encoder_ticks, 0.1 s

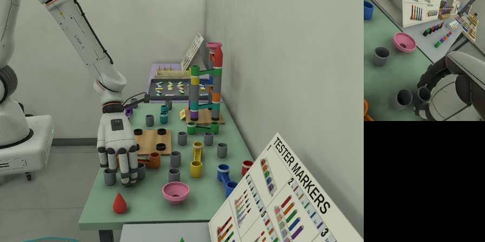R joints 6 14 140 -76 49 126, 422 -166 40, 0 0 -100, 1 -100 0, 31, tips 21 38 177, 34 91 178, 9 90 178, -14 57 93, -30 55 84. Torso joints 528. Base. Camera 359 -988 556, 26 89 -38, 96 -28 0
2114,2208,3636,1182,2600,3477,31,21,38,177,34,91,178,9,90,178,-14,57,93,-30,55,84,528,0,0,2048

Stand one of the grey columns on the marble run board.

2113,2206,3635,1184,2602,3472,14,23,55,173,33,83,175,9,83,175,-14,57,90,-30,55,80,528,0,0,2048
